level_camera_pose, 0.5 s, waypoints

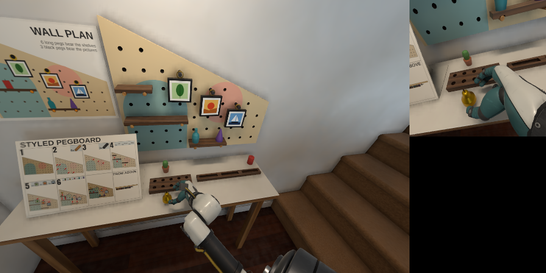R -88 581 416, -73 67 13, 17 0 99, 56, tips 15 11 124, 24 82 126, 7 82 125, -10 40 66, -21 39 59. Base. Head -43 28. Camera 645, 4 54 84, 100 -8 0
R478645354427567513517500599056t500500500i500500500m500500500r500500500l500500500 B500500500 E500500

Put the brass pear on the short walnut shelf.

R470656355426567512516500599056i500501500
